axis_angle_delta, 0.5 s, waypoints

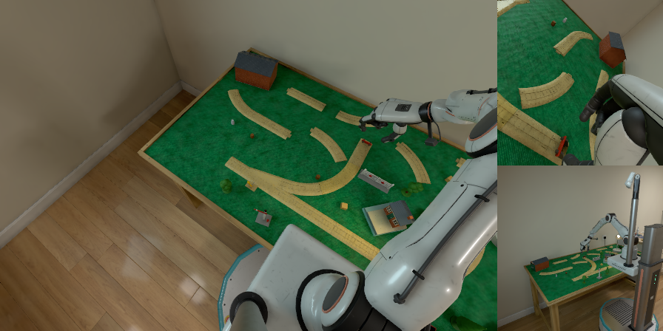R 709 89 838, 10 2 -100, 1 100 2, 40, tips 22 24 171, 21 109 172, 9 62 105, -14 58 94, -30 55 84. Base. Head 35 63. Camera -6 193 1597, 37 26 -89, 58 -82 0

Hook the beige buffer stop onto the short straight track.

position: -2.2 -0.3 3.5; rotation: 0.13 -0.99 0.02 20.3; gripper: 4.0; thumb: 0.0 0.0 0.0; index: 0.0 0.1 0.1; middle: 0.0 0.0 0.0; ring: 0.0 0.0 0.0; little: 0.0 0.0 -0.1
base: 0.0 0.0 0.0
